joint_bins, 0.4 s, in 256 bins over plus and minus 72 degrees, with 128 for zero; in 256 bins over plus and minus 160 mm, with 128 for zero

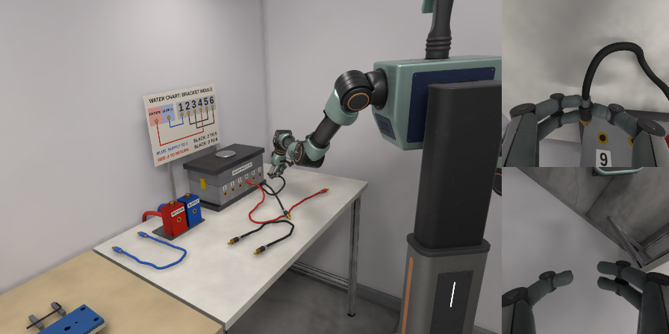R joints -16 7 137 4 -99 -86, 384 -258 143, 37 -3 -93, 1 100 -3, 30, tips 0 -24 129, 12 23 130, -12 23 131. L joints 30 18 63 9 -76 -50, 630 429 64, 29 16 -94, -72 69 -10, 12, tips 0 16 129, 12 -12 131, -12 -14 131. Torso joints 853. Base. Camera -954 599 689, 94 -3 -34, -5 -100 -6

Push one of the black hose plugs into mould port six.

128 128 128 128 128 128 62 128 128 128 128 128 128 128 128 128 127 131 129 131 128 128 0 128 128 129 128 128 127 128 128 128 128 128 128 128
